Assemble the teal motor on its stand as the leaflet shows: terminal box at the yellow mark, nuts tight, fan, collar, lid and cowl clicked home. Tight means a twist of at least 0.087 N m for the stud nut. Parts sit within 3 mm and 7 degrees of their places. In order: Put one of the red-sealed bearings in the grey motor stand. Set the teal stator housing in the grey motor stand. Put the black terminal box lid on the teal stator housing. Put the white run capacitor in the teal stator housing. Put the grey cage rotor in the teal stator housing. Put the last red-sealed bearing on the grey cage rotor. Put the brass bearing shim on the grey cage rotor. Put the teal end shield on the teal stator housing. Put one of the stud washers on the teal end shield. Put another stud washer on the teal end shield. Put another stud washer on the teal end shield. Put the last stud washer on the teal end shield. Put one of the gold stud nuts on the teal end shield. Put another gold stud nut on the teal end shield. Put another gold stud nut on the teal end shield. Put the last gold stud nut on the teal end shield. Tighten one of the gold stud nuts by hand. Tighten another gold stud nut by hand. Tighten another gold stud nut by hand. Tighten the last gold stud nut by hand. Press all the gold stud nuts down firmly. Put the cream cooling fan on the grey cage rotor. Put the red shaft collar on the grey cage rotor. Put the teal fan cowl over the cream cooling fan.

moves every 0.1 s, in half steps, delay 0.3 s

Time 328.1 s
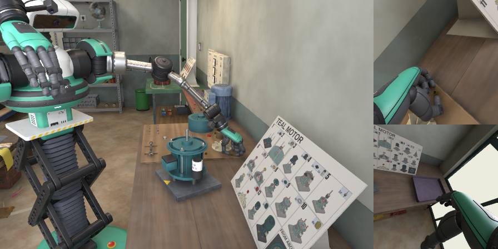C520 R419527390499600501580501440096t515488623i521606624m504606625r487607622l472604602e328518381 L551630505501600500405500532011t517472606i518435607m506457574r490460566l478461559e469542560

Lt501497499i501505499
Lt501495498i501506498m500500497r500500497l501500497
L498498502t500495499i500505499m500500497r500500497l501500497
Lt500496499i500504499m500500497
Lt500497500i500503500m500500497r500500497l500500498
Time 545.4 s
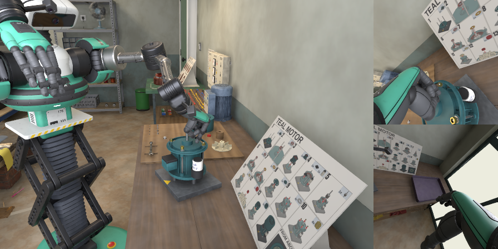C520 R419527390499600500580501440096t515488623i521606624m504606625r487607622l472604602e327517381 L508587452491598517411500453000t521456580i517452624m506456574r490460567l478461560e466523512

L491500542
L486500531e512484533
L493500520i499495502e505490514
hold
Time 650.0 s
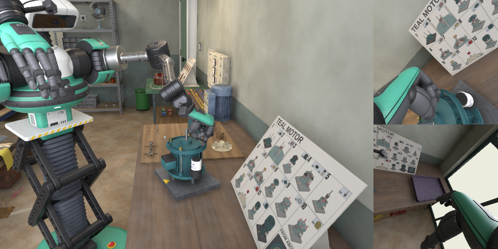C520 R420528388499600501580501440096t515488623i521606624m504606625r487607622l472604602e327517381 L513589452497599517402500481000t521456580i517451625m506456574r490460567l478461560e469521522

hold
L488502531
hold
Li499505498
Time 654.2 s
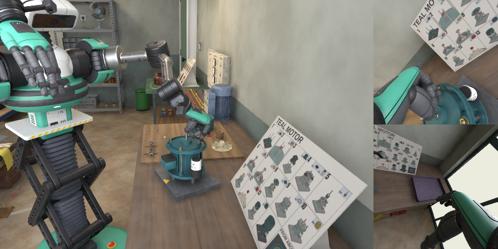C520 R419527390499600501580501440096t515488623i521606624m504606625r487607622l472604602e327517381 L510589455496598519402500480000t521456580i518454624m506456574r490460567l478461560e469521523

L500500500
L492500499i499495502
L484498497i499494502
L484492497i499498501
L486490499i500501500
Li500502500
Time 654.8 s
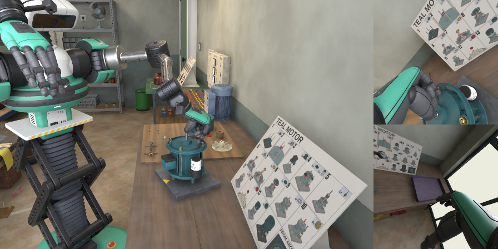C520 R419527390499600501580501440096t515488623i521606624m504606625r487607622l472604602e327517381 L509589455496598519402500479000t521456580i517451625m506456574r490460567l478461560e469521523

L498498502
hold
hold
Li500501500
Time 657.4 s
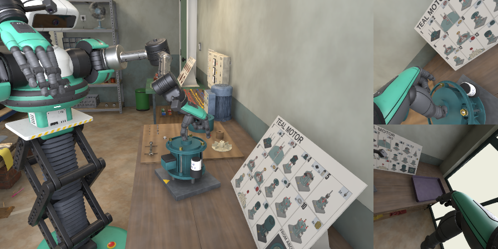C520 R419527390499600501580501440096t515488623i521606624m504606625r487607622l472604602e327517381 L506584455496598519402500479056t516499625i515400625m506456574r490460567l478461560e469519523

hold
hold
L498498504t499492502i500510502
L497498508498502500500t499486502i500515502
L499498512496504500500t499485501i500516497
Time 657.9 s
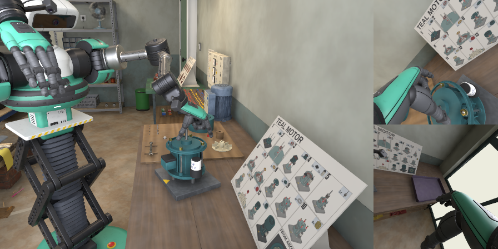C520 R419527390499600501580501440096t515488623i521606624m504606625r487607622l472604602e327517381 L506584455496598519402500479072t516512623i515394624m506456574r490460567l478461560e469519523

L499496514496506500500t500490500i500512492
L497496516496506500500i500511485
L497498518496506500500i501511486
L497500520494508500500t500513497i502510490
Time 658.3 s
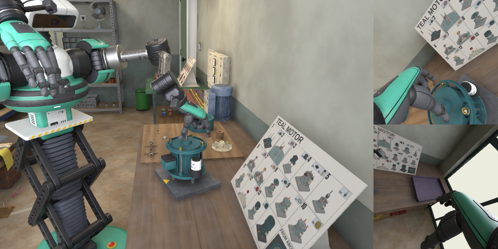C520 R419527389499600501580501440096t515488623i521606624m504606625r487607622l472604602e327517381 L506584456496598518402500481054t515502624i515409625m506456574r490460567l478461560e470519526

L496498524494510500500t500513499i502510496e505490542
L496496526492510499500i501509499
L494496528492510499500t500498501i500503500
L494498528492510499500t500488501i500499499m500500499r500499498l500499499
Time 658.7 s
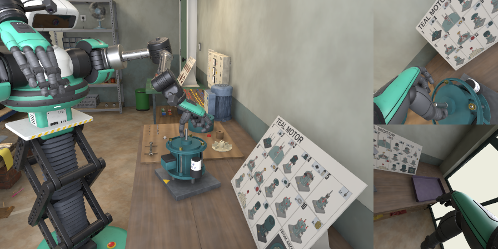C520 R419527389499600501580501440096t515488623i521606624m504606625r487607622l472604602e327517381 L506583460498599515401500486043t515498624i516424609m506456574r490460567l478461560e471518533

L496498526494510500500t500497500i500502500m501500500r500500499l501500500
L496496526494512502500t500495499i501505500
L494496526492512501500t500496498i500504500m500500501r500500501
L494498526492510501500t500491493i501504500
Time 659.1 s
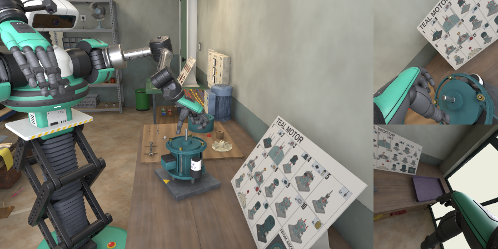C520 R419527390499600501580501440096t515488623i521606624m504606625r487607622l472604602e327517381 L505583465500600509400500494046t515504625i517430608m506456574r490460566l478461559e471517543

L496498524494508500500t500489487
L497500520494508500500t501486484
L497504514496506500500t501488488i500501500
L499510508t501489493
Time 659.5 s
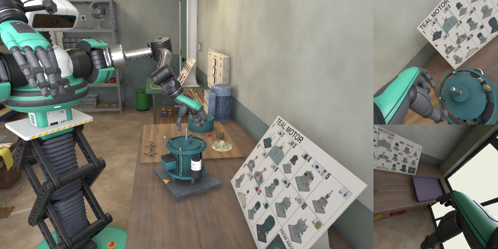C520 R419527390499600501580501440096t515488623i521606624m504606625r487607622l472604602e327517381 L504582471500600503400500503036t515496623i517434607m506456574r490460566l479461560e470519554

L500514504t501491498
L500514500500500502500t501489499
L500512500t500501500i500503500m500500499r500500499
Lt500501500i500501500m501500500r501500500
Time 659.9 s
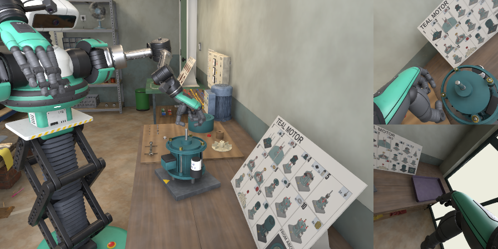C520 R419527390499600501580501440096t515488623i521606624m504606625r487607622l472604602e327517381 L503583474501600501400501507020t516480607i518436608m506456574r490460566l479461560e469520559

Lt501498500m501500500r501500500
Lt501497500i500499500m500500501r500500501
Lt501495500r499500500
L500500500t500499499i500501499m499500500
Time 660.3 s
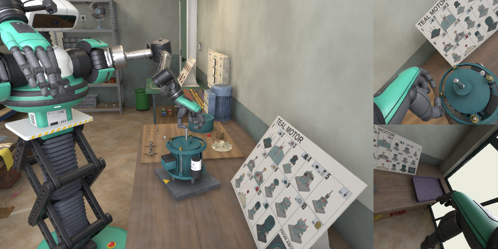C520 R419527390499600501580501440096t515488623i521606624m504606625r487607622l472604602e327517381 L503586474500600501400500507014t517476606i518437608m506457574r490460566l479461560e469521559

L500506500500506500500t500498500i499500500
L500510500500510500500t500499499i500502499
L500514502498512500500t500497499i501503499m500500498r500500498l500499498
L500514502498512500500t500499500i500499500m501500500r501500500l500499500
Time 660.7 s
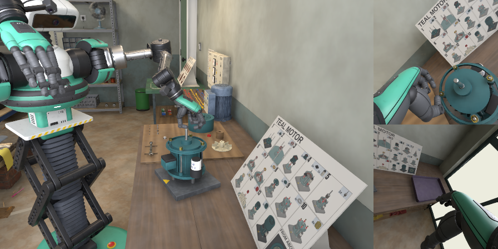C520 R419527390499600501580501440096t515488623i521606624m504606625r487607622l472604602e327517381 L503586474500600500400500507010t518471606i518437608m506457575r490460566l479461560e469521559

L500516502500512500500t500500501m500500501
L500518500500512498500m500500501r500500501l500500501
L500518500498508500500e500498502
L500518500e500498498
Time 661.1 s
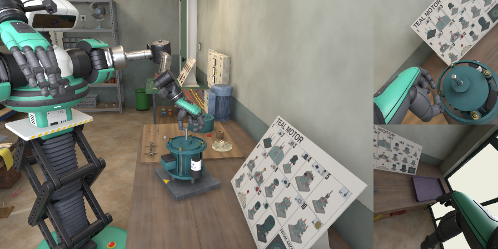C520 R419527390499600501580501440096t515488623i521606624m504606625r487607622l472604602e327517381 L504589474500600500401500515006t518469605i518439607m506457573r490460565l479461558e469522561

L500510500500500500500e500502500
hold
hold
hold
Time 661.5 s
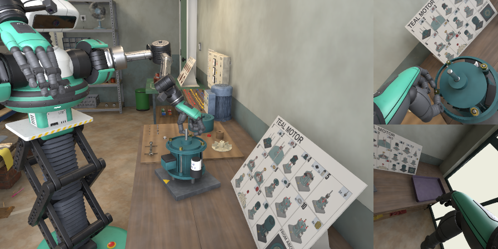C520 R419527390499600501580501440096t515488623i521606624m504606625r487607622l472604602e327518381 L504593474500600500402500521008t518469607i518436607m506457574r490460566l479461559e469523562

Lt500497500i500502501
Lt500495500i500504501
Li501505500
Li501505500
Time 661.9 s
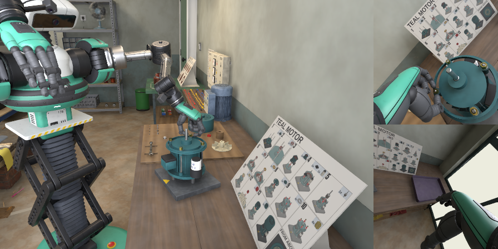C520 R419527390499600501580501440096t515488623i521606624m504606625r487607622l472604602e327517381 L504593474500600500402500521008t518469607i518436607m506457574r490460566l479461559e469523562

Lt499500500i501506500
Lt500504500i500505500
Lt500499498i500504497
Lt501489493i502512492m500500497r500500497l500500498
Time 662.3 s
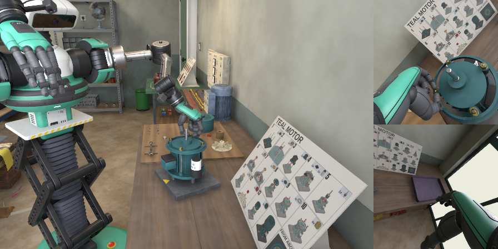C520 R419527390499600501580501440096t515488623i521606624m504606625r487607622l472604602e327517381 L504593474500600500402500521001t518465607i519441608m506457574r490460566l479461559e469523562

Lt502479488i504518486
Lt503479487i505520485m500500497r500500497l501500497
Lt503478486i505521484m500500497r500500497
Li505522484m500500497r500500497l501499498
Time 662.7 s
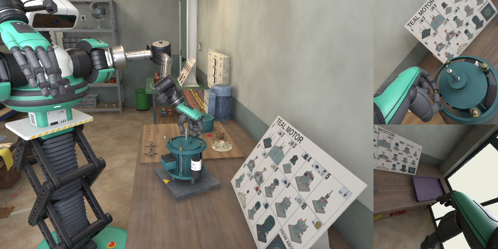C520 R419527390499600501580501440096t515488623i521606624m504606625r487607622l472604602e327517381 L504593474500600500402500521000t518465605i519444607m506457573r490460565l478461558e469523562

Lm500500497r500500497l501499498
Lm500500497r500500497l500500498
Li505522483m500500497l500500498
Lm500500497r500499497l500500498
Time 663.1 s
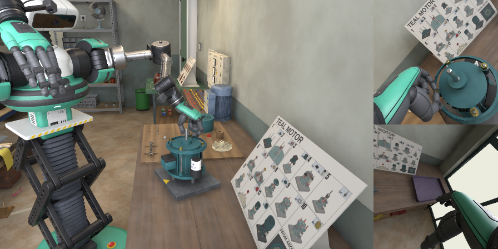C520 R419527390499600501580501440096t515488623i521606624m504606625r487607622l472604602e327517381 L504593474500600500402500521000t518464606i519444608m506457569r490460561l479460556e469523562

L500500500500502500500
L500500500500512500500m500499498l500499498
L500500500500524500500
L500500498500530500500m500499498r499499499
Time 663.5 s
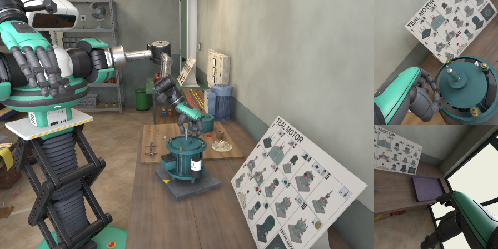C520 R419527390499600501580501440096t515488623i521606624m504606625r487607622l472604602e327517381 L504593474500600500402500521000t518464606i519444608m506457565r490460558l479460553e469523562

L500500498500530500500
L498500498500530500500
L498500498500530502500r500499499l500499499
L498500498500530502500
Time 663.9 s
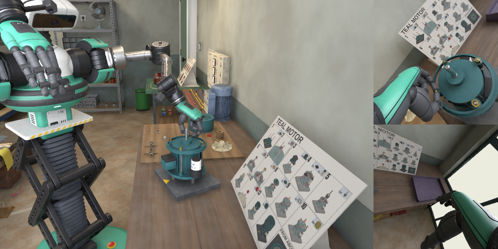C520 R419527390499600500580501440096t515488623i521606624m504606625r487607622l472604602e327517381 L504593474501600500408501538000t519464606i518444608m506455563r490459557l478459552e468524565

L498500498500530500500
L498500496500530500500
L498500496500530500500
L496500496498530500500
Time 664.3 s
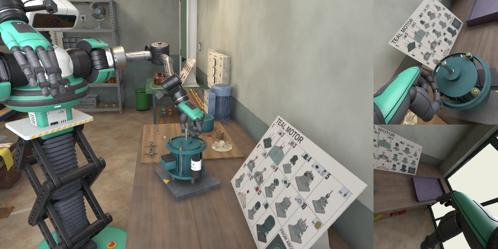C520 R419527390499600500580501440096t515488623i521606624m504606625r487607622l472604602e327517381 L505593474500600500418500558000t520464606i518444608m506455563r490458556l478458551e466524569

L496500496500530500500
L496500496500530500500e500496500
L496500496500528500500
L496500496500518500500
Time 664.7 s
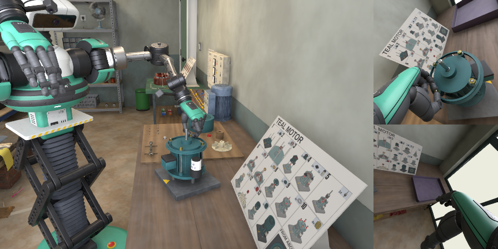C520 R419527390499600500580501440096t515488623i521606624m504606625r487607622l472604602e327517381 L505593474500600499433501574000t519464606i518443609m506455563r490458556l478458551e465525572

Lt500478485i506523481r500499500
hold
hold
L498500498502510502500
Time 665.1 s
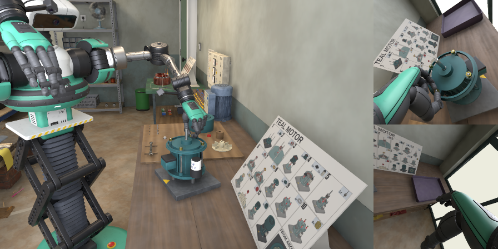C520 R419527390499600500580501440096t515488623i521606624m504606625r487607622l472604602e327517381 L505593474501600499445501584000t520464606i518444609m506455563r490458556l478458551e465525572

L500500498502518502500
L500500498500520500500
L500500498500522500500
L498500498500522500500
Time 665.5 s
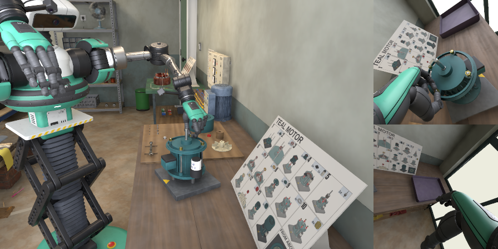C520 R419527390499600500580501440096t515488623i521606624m504606625r487607622l472604602e327517381 L505593474500600500450500586000t520464606i518444609m506455563r490457556l478458551e465525572

L498500498502520500500
L498500500502520500500
L498500500500520500500
L496500500500512500500t500480487i505521483
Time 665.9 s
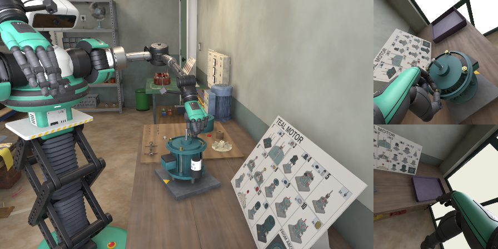C520 R419527390499600500580501440096t515488623i521606624m504606625r487607622l472604602e327517381 L505593474500600499464501593000t519464606i518444609m506455563r490457556l478458551e465526572

L496500500t500480486
Lt500479485i505522481
hold
Lt500483490i504518487
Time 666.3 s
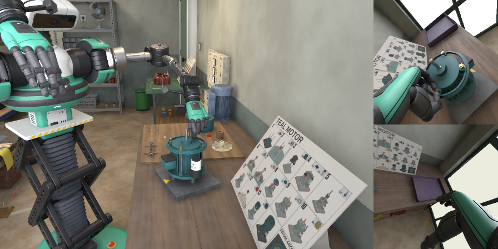C520 R419527390499600501580501440096t515488623i521606624m504606625r487607622l472604602e327517381 L505593473500600499474501597000t519464606i518444608m506455563r490457556l478458551e465526572

Lt500494497i501507496
Lt501501500i500499500
Lt501502500
Lt501503500i500498500
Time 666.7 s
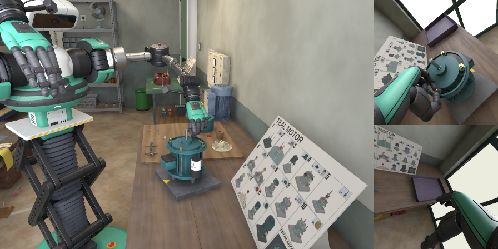C520 R419527390499600501580501440096t515488623i521606624m504606625r487607622l472604602e327517381 L505593473500600499474501597000t518464606i519444608m506455563r490457556l478458551e466526571

Lt500503500i500498500
Lt500506501i499493499m500500502r500501501l500501501
Lt500504500i499493499m500501506r500500503l501503503
Lt499502500i499496499r500501504l500501504
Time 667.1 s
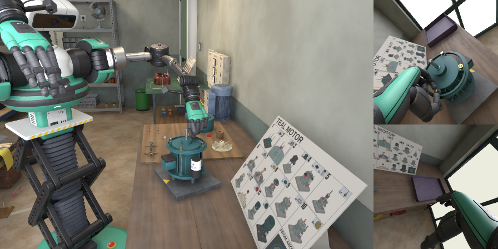C520 R419527390499600501580501440096t515488623i521606624m504606625r487607622l472604602e327517381 L505593473500600499475500597003t518466606i518442609m506455563r490457556l478458551e466526571

Lm500500506r500502507l501502504
Li500501500m500500506r500501504l501501505
Lr500499503l501501504
Lm500500502r500500502l500500504
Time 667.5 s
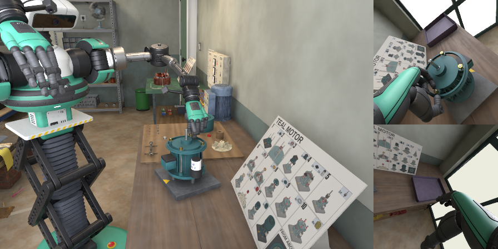C520 R419527390499600501580501440096t515488623i521606624m504606625r487607622l472604602e327517381 L505593473500600500474500597010t518471606i518435608m506456568r490458559l478460554e466526571

Lm500500502r500501503l500500502
hold
L500496500
L500486500500498500500t500499500i500501500
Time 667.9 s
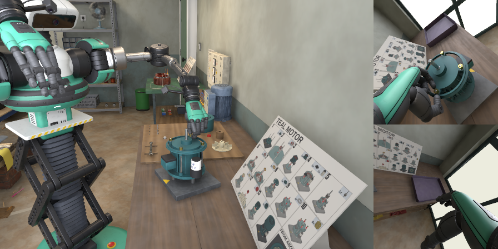C520 R419527390499600501580501440096t515488623i521606624m504606625r487607622l472604602e327517381 L505593473500600500474500597009t517470606i518436608m506456573r490459564l479461559e466526571

L498476500500494500500
L492480497502482500500
L488490495500470500500e498486504
L486496493500466500500e498486504
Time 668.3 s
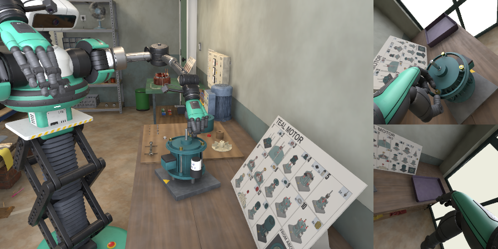C520 R419527390499600501580501440096t515488623i521606624m504606625r487607622l472604602e327517381 L505591473500600500473500596009t517470606i518436608m506457574r490460566l479461559e465526572

L486498493500464500500e500490498
L486500495500462500500
L486496495500462500500
L486498495500464500500
